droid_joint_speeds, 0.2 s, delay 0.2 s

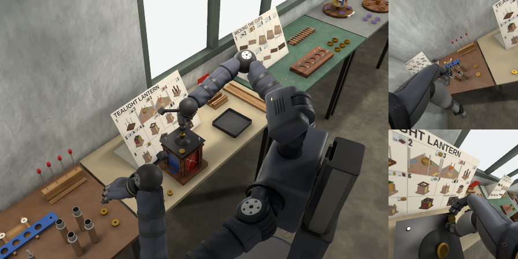R joints 112 31 -111 108 77 -99 129, 530 -171 188, 0 1 -100, 56 -83 -1, 28, tips 15 26 125, 23 69 126, 7 68 126, -10 40 66, -21 39 60. L joints 67 63 -18 120 76 -113 38, 443 343 347, 0 0 -100, -100 0 0, 96, tips 15 12 123, 21 -106 124, 4 -106 125, -13 -107 122, -28 -104 102. Torso joints 607. Base. Camera -26 826 1287, 32 -64 -70, -90 -45 0

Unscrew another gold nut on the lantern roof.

[0.11, -0.41, -0.44, -0.77, 1.06, -0.11, 1.00, 0.71, 0.000, 0.000, 0.000, 0.000, 0.000, 0.000, 0.000, 0.000, 0.000, 0.000, 0.000, 0.000, 0.000, 0.000, 0.000, 0.02, -0.02, -0.02, 0.00, -0.01, -0.02, 0.01, 0.00, 0.000, 0.000, 0.000, 0.000, 0.000, 0.000, 0.000, 0.000, 0.000, 0.000, 0.000, 0.000, 0.000, 0.000, 0.000, 0.000, 0.000, 0.000, 0.00]
